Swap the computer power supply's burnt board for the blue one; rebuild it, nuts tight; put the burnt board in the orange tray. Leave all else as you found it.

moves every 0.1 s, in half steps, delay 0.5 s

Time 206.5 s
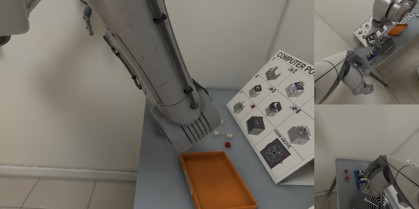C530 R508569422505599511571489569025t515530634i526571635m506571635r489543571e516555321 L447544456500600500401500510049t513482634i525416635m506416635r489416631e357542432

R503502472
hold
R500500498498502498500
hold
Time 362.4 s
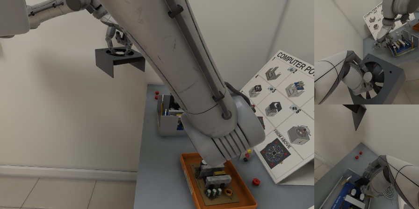C530 R527593418502600491500509600028t515528634i526572635m507572635r489543571e531549310 L470560447500600500404500473022t514476634i516425635m507451567r489453560e362536440

R564488414502498502500 Lt491471491
R570496409502498502500 Lt491471491
R568500409502498502500 Lt491471491
R568500413502498502500 Lt491471491
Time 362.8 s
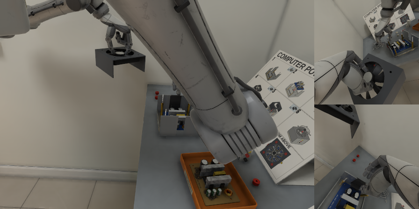C530 R529582417503600493499507600028t515528634i526572635m507572635r489543571e534546310 L470560447500600500404500473022t514476634i516425635m507451567r489453560e362536440

R568500413502498500500 Lt491471491
R568498413502498500500 Lt491471491
R566498411504498502500 Lt491471491
R566498411 Lt491471491
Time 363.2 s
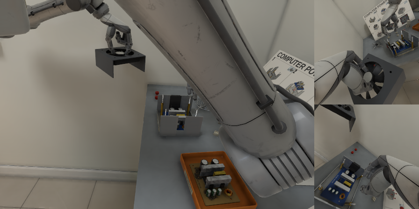C530 R542580400502600494498506600028t515528634i526572635m507572635r489543571e541542294 L470560446500600500404500473022t514476634i516425635m507451567r489453560e362536440

R566500411502500500500 Lt491471491
R566500415502500500500 Lt491471491
R557508424502498502500 Lt491471491
R547520438502498502500 Lt491471491
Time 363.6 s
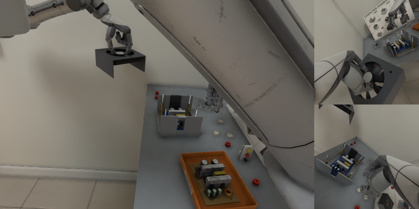C530 R556580382501600496496504600028t515528634i526572635m507572635r489543571e545534274 L470560447500600500404500473022t514476634i516425635m507451567r489453560e362536440

R532528457 Lt491471491
R515530477 Lt491471491
R502522492 Lt491471491
R498512498 Lt491471491
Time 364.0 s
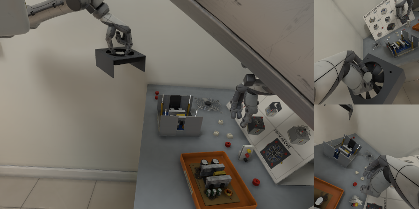C530 R570580364501600499495501600028t515528634i526572635m507572635r489543571e546524258 L470560446500600500404500473022t514476634i516425635m507451567r489453560e362536440

Lt491471491
R496498498502500500500 Lt491471491
Lt491471491
Lt491471491
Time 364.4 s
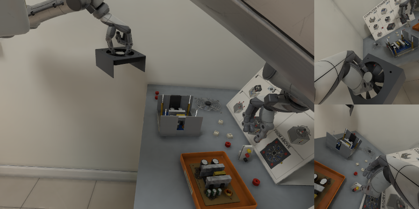C530 R576586356500600500495500600028t515528634i526572635m507572635r489543571e546520252 L470560446499600500404499473022t514476634i516425635m507451567r489453560e362536441

Lt491471491
Lt491471491
R498498500 Lt491471491
Lt491471491
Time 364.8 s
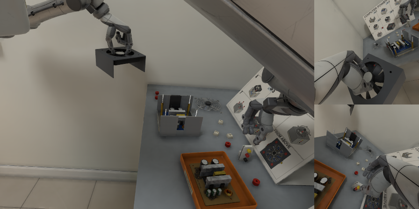C530 R576587356500600500495500600028t515528634i526572635m507572635r489543571e545521252 L470560446499600500404499473022t514476634i516425635m507451567r489453560e362536441

Lt491471491
Lt491471491
Lt491471491
Lt491471491
Lt491471491
Lt491471491
Lt491471491
Lt491471491
R498510498500498498500 Lt491471491
R500528494500494498500 Lt491471491
R500538492500494500500 Lt491471491
R500538494500496500500 Lt491471491
R500536496 Lt491471491
R498532498 Lt491471491
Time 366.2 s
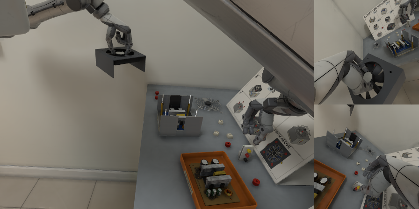C530 R576587356500600500495500600028t515528634i526572635m507572635r489543571e545521252 L470560446499600500404499473022t514476634i516425635m507451567r489453560e362536441

R498530498 Lt491471491
R498528498 Lt491471491
R498520498 Lt491471491
Lt491471491
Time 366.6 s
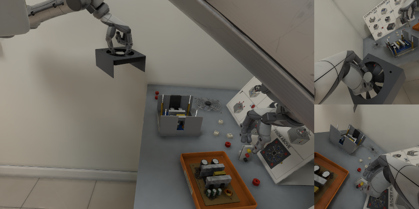C530 R576595355500600500491500600028t515528634i526572635m507572635r489543571e545523253 L470560446499600500404499473022t514476634i516425635m507451567r489453560e362536441

Lt491471491
Lt491471491
Lt491471491
R498498500500498500500t501503500i500497500m500497500 Lt491471491
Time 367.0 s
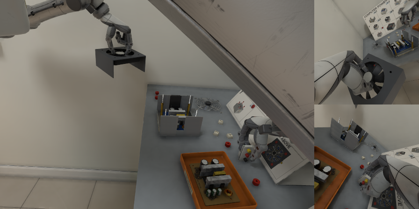C530 R576602355500600500491500600028t515528634i526572635m507572635r489543571e543526255 L470560446499600500404499473022t514476634i516425635m507451567r489453560e362536441

Rt501505500i500495500m500496500 Lt491471491
Lt491471491
Rt501504500i500495500m500496500 Lt491471491
Rt500503500i500495500m500496500 Lt491471491
Rt500503500i500495500m500496500 Lt491471491
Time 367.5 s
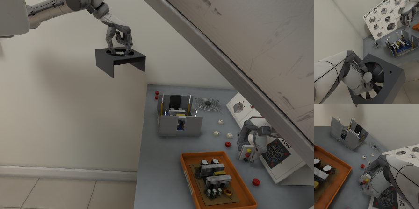C530 R576602355500600500491500600028t515529634i526572635m507572635r489543571e543527255 L470560446499600500404499473022t514476634i516425635m507451567r489453560e362536441

Rt500499500i500500499m500496500 Lt491471491
Rt500504499i499498499m499499500 Lt491471491
Rt501513496i499494498m499496498r500500498 Lt491471491
Rt502521493i498490497m499493496r500500497 Lt491471491
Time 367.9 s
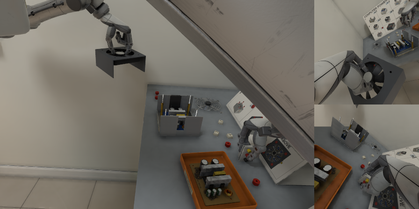C530 R576602355500600500490500600018t516534634i526567635m507568635r489543571e543526256 L470560446499600500404499473022t514476634i516425635m507451567r489453560e362536441

R498488500t502521493i498489497m500491496r500500497 Lt491471491
R498476500t502520493r500500497 Lt491471491
R498454498500502502500t501520493r500500497 Lt491471491
R498436498500502504500t501520493i499489496r500500497e512476490 Lt491471491
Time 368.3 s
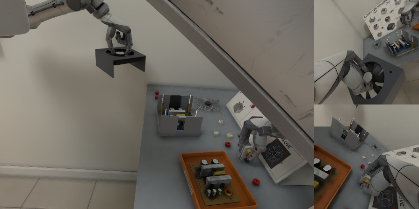C530 R576602355500600500490500600016t516533634i525565635m507565635r489543571e543526256 L470560446499600500404499473022t514476634i516425635m507451567r489453560e362536441

R498416500500500506500t501519493r500500497 Lt491471491
R494402502500500508500t501519493r500501497 Lt491471491
R477404513498502510500t501520493r500501497 Lt491471491
R451424528498502512500t501520493r500501497 Lt491471491
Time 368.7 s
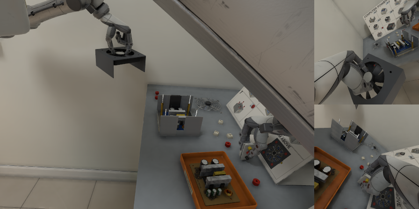C530 R576599355500600500490500600013t516536634i525564636m507565635r489543567e544525255 L470560446499600500404499473022t514476634i516425635m507451567r489453560e362536441

R426452541500502512500t501520493r500501498 Lt491471491
R412478550500502512500t501520493 Lt491471491
R406494552500502510500t501520493r500502499 Lt491471491
R406496554500502510500t501519493 Lt491471491
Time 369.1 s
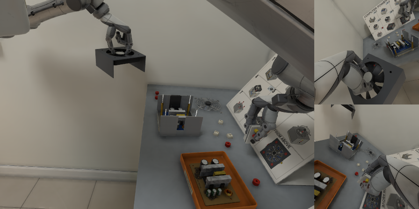C530 R576582355496600500491500600013t516536634i526564635m507565635r489544563e547518252 L470560446499600500404499473022t514476634i516425635m507451567r489453560e362536441

R406498552500500510500t501519493 Lt491471491
R408498552500500510500t501519493 Lt491471491
R416502547502502508500t501519494 Lt491471491
R428510539502502508500t501519494e476550541 Lt491471491
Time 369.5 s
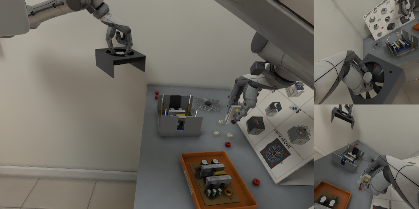C530 R558574366487599499493500600013t516536634i526564635m507565635r489546561e548520256 L470560446499600500404499473022t514476634i516425635m507451567r489453560e362536441

R449518528502500506500t501519494 Lt491471491
R471522515500500506500t501520493 Lt491471491
R488518506t501520493 Lt491471491
R494510500t501520493 Lt491471491
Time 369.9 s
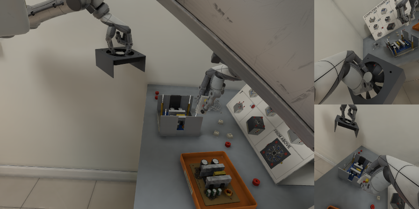C530 R541574375481598498494500600013t516536634i526564635m507565635r489547560e547527263 L470560446499600500404499473022t514476634i516425635m507451567r489453560e362536441

Rt501520493 Lt491471491
Rt501520493 Lt491471491
Rt501520493 Lt491471491
Rt501520493 Lt491471491
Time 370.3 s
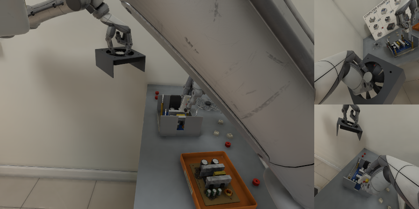C530 R532578381476597498494500600013t516535634i526564635m507565635r489547560e542535269 L470560447500600500404500473022t514476634i516425635m507451567r489453560e362536441

Rt501520493 Lt491471491
Rt501520493 Lt491471491
Rt501519493 Lt491471491
Rt501519493 Lt491471491
Rt501519494i497489496 Lt491471491
Rt501519494 Lt491471491
Rt501519494 Lt491471491
Rt501520494 Lt491471491
Rt501520494m499492497 Lt491471491
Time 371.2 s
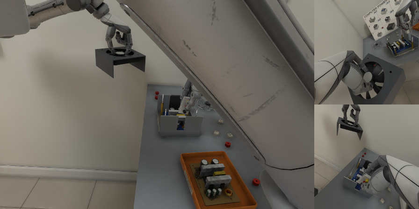C530 R531579381476597499494500600013t516535634i526564635m507565635r489547560e542536269 L470560446499600500404499473022t514476634i516425635m507451567r489453560e362536441

Rt501520494 Lt491471491
Rt501520493 Lt491471491
Rt501520493m499492496 Lt491471491
R498502498502502502500t501520493 Lt491471491
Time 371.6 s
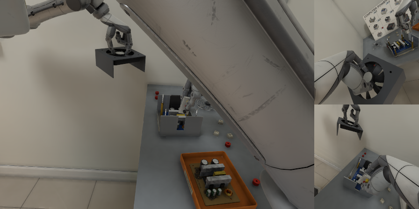C530 R531579381476597499494500600013t516535634i525564635m507564635r489547560e542536269 L470560446499600500404499473022t514476634i516425635m507451567r489453560e362536441

R500508500502506504500t501519493 Lt491471491
R500510500502506504500t501519493 Lt491471491
R498508498t501519493 Lt491471491
Rt500520493m500493497 Lt491471491
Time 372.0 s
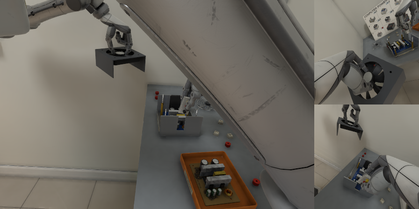C530 R531579381476597499494500600013t516535634i525564635m507565635r489547560e542536269 L470560446499600500404500473022t514476634i516425635m507451567r489453560e362536441

R498502496t500520493 Lt491471491
Rt500519493 Lt491471491
R498500494t500519493 Lt491471491
Rt500519493 Lt491471491
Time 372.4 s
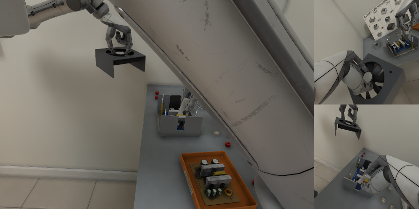C530 R532580381474597500497499600013t516535634i525564635m506564635r489547560e540537268 L470560446499600500404500473022t514476634i516425635m507451567r489453560e362536441

R500502494t500519494 Lt491471491
R500500496t500519494 Lt491471491
R498498496t500519494 Lt491471491
R498498498500502500500t500519494 Lt491471491
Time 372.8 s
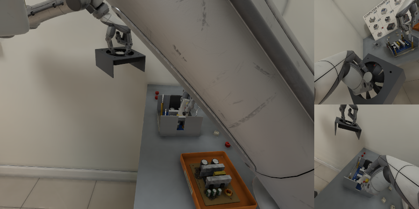C530 R531581381474597501497499600013t516535634i525564635m507564635r489547560e540537268 L470560446500600500404500473022t514476634i516425635m507451567r489453560e362536441

R500500500500506500500t499519493 Lt491471491
R500502502500510500500t499519493 Lt491471491
R498502500500512498500t499519493 Lt491471491
R494500500500510488500t499519494 Lt491471491
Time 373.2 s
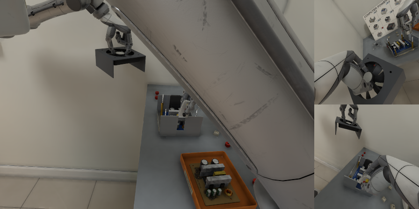C530 R532581380474597501497499600013t516535634i525564635m507565635r489547560e540537267 L470560447499600500404499473022t514476634i516425635m507451567r489453560e362536441

R488500500499506476500t499519494 Lt491471491
R488500500499498474500t499519494 Lt491471491
R492500498501490484500t499519494 Lt491471491
R496500498500486494500t499519494 Lt491471491
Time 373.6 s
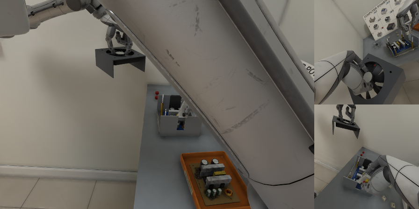C530 R532582381474596502502499600013t516535634i525564635m507565635r489547560e539538267 L470560446500600500404500473022t514476634i516425635m507451567r489453560e362536441

R498500498500486498500t499519494i499489496 Lt491471491
R500502498500484498500t499519493 Lt491471491
R498502496500484498500t499519493 Lt491471491
R498500496500486498500t498519493 Lt491471491
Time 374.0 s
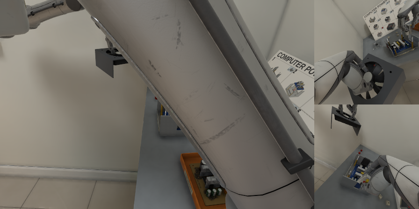C530 R531582381488599502504498600013t516535634i525564635m507565635r489547560e535542267 L470560446500600500404500473022t514476634i516425635m507451567r489453560e362536441

R498498498500488498500t498519494 Lt491471491
R496500498500498496500t498519494 Lt491471491
R492502498502512490500t498519494 Lt491471491
R490502498502516488500t498519494 Lt491471491
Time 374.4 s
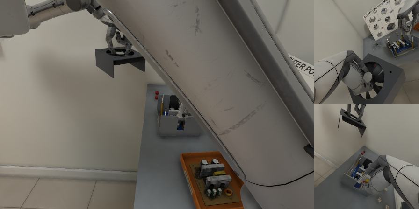C530 R530582380490599501493498600013t516535634i526564635m507565635r489547560e538539268 L470560446499600500404499473022t514476634i516425635m507451567r489453560e362536441

Rt498519493 Lt491471491
Rt498519493 Lt491471491
Rt498519493 Lt491471491
R500498500t498519494 Lt491471491
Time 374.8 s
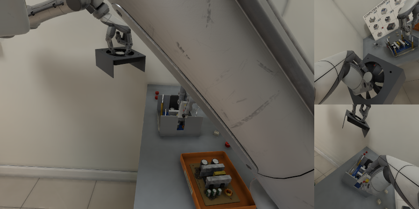C530 R530582380492600501489499599013t516535634i526564635m507564635r489547560e540537268 L470560447499600500404499473022t514476634i516425635m507451567r489453560e362536441

Rt498519494 Lt491471491
R498504498500502500500t498519494 Lt491471491
R496514498500504498500t498519493 Lt491471491
R496522498t498519493 Lt491471491
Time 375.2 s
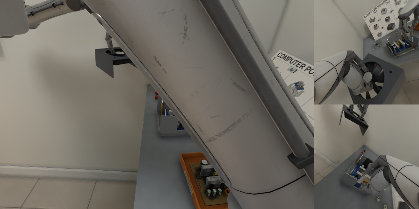C530 R529583380497600502495498600013t516535634i526564635m507564635r489547560e535541267 L470560446500600500404500473022t514476634i516425635m507451567r489453560e362536441

R498524498t498519493 Lt491471491
R498526498t498519494 Lt491471491
R498528498t498519494 Lt491471491
R498526498t498519494 Lt491471491
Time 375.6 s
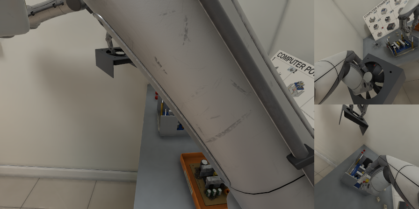C530 R530584380497600502496498600013t516535634i526564635m507564635r489547560e535542267 L470560446500600500404500473022t514476634i516425635m507451567r489453560e362536441

R498524498t498519494 Lt491471491
R498520500t498519494 Lt491471491
R498516500t498519493 Lt491471491
R500512498t498519493 Lt491471491
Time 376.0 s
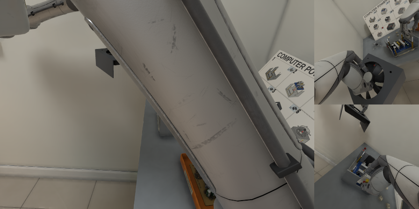C530 R529589380497600502497498600013t516535634i526564635m507564635r489547560e532544267 L470560447499600500404500473022t514476634i516425635m507451567r489453560e362536441

R500508498t498519493 Lt491471491
Rt497519494i498488496 Lt491471491
R498500498t497519494 Lt491471491
Rt497519494 Lt491471491
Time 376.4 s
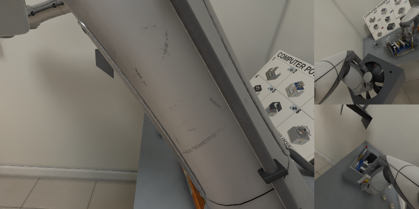C530 R529594380497600502497498600013t516535634i526564635m507564635r489547560e530545267 L470560446499600500404500473022t514476634i516425635m507451567r489453560e362536441

Rt498520493 Lt491471491
Rt498515495i498492497m500495498 Lt491471491
Rt499505499i499497499m500498499 Lt491471491
Rt500499500i500501500m500501500 Lt491471491
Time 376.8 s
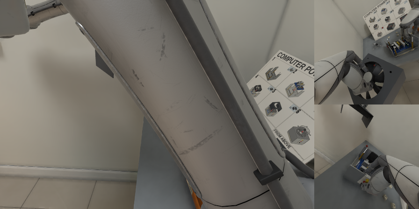C530 R529596380497600502497498600013t516535634i526563635m507564635r489547560e530546267 L470560446500600500404500473022t514476634i516425635m507451567r489453560e362536441

Lt491471491
Rt500499500i500501500m500501500 Lt491471491
Ri500501500m500501500 Lt491471491
Rt500497500i500503500m500503500 Lt491471491
Rt499494500i500508500m500506500r500499503 Lt491471491
Rt499495500i500508500r500499506 Lt491471491
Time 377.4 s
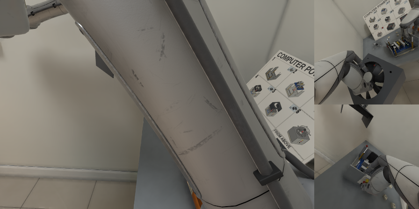C530 R529596380497600502497498600016t516533634i526564635m507565635r489547560e530546267 L470560446500600500404500473022t514476634i516425635m507451567r489453560e362536441

Rt500498500i500505500 Lt491471491
Rr500499506 Lt491471491
Rt500501500r500498505 Lt491471491
Rm500501500r500498504 Lt491471491
Rr500499503 Lt491471491
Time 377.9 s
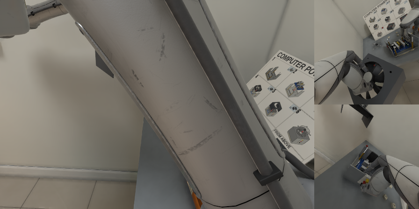C530 R529596380497600502497498600022t515530634i526568635m507569635r489547561e530546267 L470560446500600500404500473022t514476634i516425635m507451567r489453560e362536441

R498496498 Lt491471491
Lt491471491
R500494498 Lt491471491
R500484500 Lt491471491
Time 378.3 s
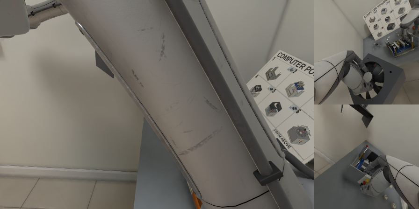C530 R529596380497600502497498600029t515528634i526573635m507572635r489545569e530546267 L470560446500600500404500473022t514476634i516425635m507451567r489453560e362536441

R498470500 Lt491471491
R498462498 Lt491471491
R500454498 Lt491471491
R500438496500496500500 Lt491471491
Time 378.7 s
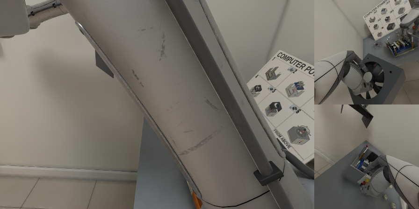C530 R529596380497600502497498600029t515528634i526573635m507573635r489544571e530546267 L470560446500600500404500473022t514476634i516425635m507451567r489453560e362536441

R505428486500492500500 Lt491471491
R518438455498490500500 Lt491471491
R531456423498490498500 Lt491471491
R540474404498490498500 Lt491471491
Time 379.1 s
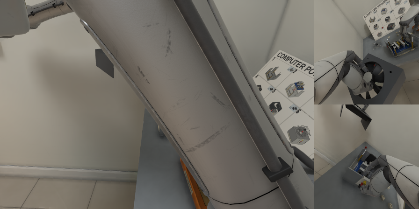C530 R529591380497600502497498600029t515528634i526573635m507573635r489544571e531544267 L470560447499600500404500473022t514476634i516425635m507451567r489453560e362536441

R542486396500490500500e512412404 Lt491471491
R544492398500490500500e508408410 Lt491471491
R542494402498490498500 Lt491471491
R535496415498492498500 Lt491471491
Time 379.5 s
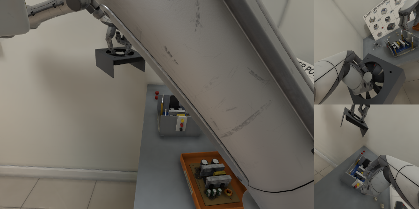C530 R532577375498600501491499600029t515528634i526573635m507573635r489544571e540533259 L470560447500600500404500473022t514476634i516425635m507451567r489453560e362536441

R529496431498494500500 Lt491471491
R520496451498496500500 Lt491471491
R513496469498496500500 Lt491471491
R507498482 Lt491471491
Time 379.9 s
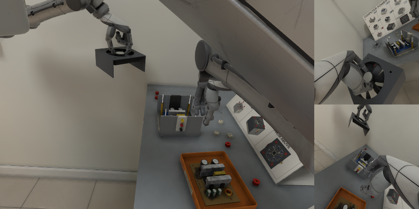C530 R540574356499600501485498599029t515528634i526573635m507573635r489544571e541519244 L470560446500600500404500473022t514476634i516425635m507451567r489453560e362536441

R500498494 Lt491471491
Lt491471491
Lt491471491
Lt491471491
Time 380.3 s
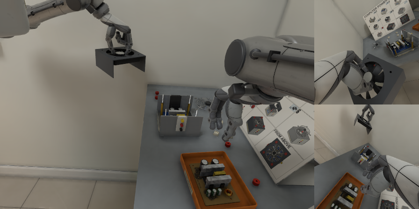C530 R546574342500600501480499598029t515528634i526573635m507573635r489544571e542502233 L470560446499600500404500473022t514476634i516425635m507451567r489453560e362536441

Lt491471491
L504496492500502498500t491471491
L519498481500506498500t491471491
L537498467500512500500t491471491
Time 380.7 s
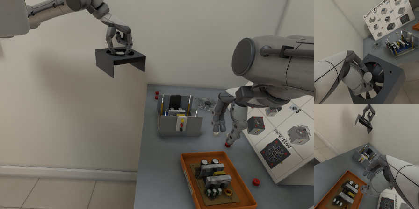C530 R547574340500600500479500598029t515528634i526573635m507573635r489544571e542499232 L470560446499600500404499473022t514476634i516425635m507451567r489453560e362536441

L556498454500516500500t491471491
L564496447500518498500t491471491
L566496443500520498500t491471491
L564496443500520498500t491471491
L564498443500520498500t491471491
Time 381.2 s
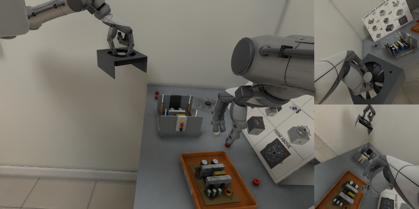C530 R547574340500600500479500598029t515528634i526573635m507573635r489544571e542499232 L473560444500600500403500476022t514476634i516425635m507451567r489453560e363537441

L564498445498522498500t491471491
L566498445498522498500t491471491
L566496443498520498500t491471491
L564496443500520498500t491471491
